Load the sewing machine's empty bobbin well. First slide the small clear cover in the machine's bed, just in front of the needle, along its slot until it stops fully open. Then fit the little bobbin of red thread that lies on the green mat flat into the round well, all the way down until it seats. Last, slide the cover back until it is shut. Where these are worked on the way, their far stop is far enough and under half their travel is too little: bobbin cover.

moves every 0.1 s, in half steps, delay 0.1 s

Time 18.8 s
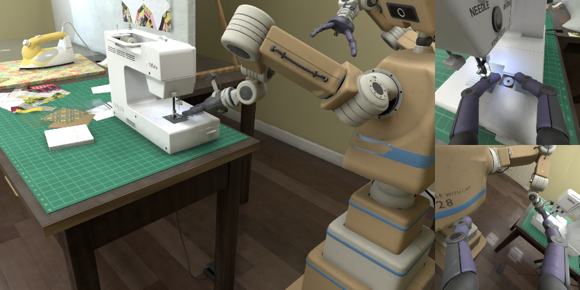C526 R598553547460541418410465527126t500426646i500574647e676552600 L481602511424545546552500586020t500519646i500482647e518531441

L511488505t500494500i500505499e498504506
L513486509500502500500t500493498i500510496e501500510
L515488510t500499499i500502499
L515494510500502500500t500500501
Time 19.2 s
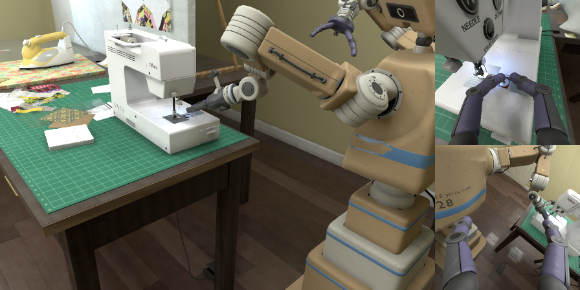C526 R598552547460541418410465527126t500426646i500574647e676552600 L483600512424545547552499585003t500511645i500491645e518531442

L518498512t500501501i500497502
L518502512500502500500
L518502512
L515506510500502500500e508496529
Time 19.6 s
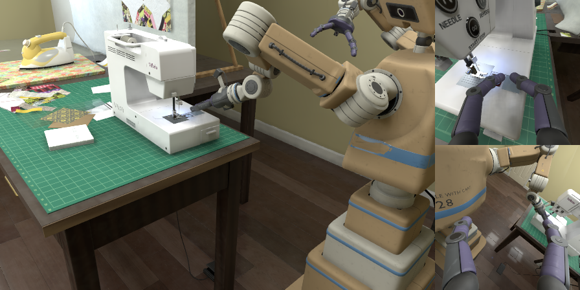C526 R598553547460541418410465527126t500426646i500574647e676552600 L487600515425545548553499585007t500512646i500488647e520529447

L513514506e504504524
L508518503e495516518
L504520501
L502516497
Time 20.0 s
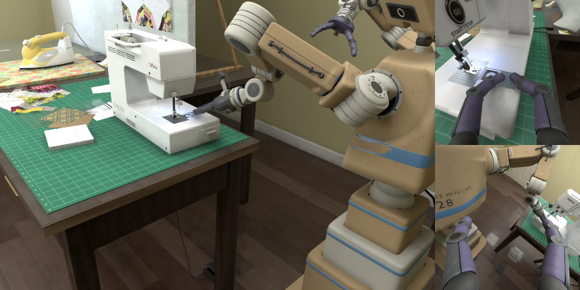C526 R598552547460541418410465527126t500426646i500574647e676552600 L488603517425545549554499584006t500511646i500488647e521530452

L499516494
L494516491i500501500
L488516485
L480516480497500498500
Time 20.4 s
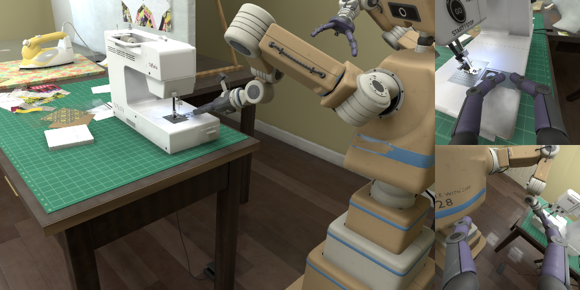C526 R598553547459541418410465527126t500426646i500574647e676552600 L488603516425544549554499584006t500512646i500489646e520531452

L475516476
L473516473
L473516473t500500501i500498501
L473514475
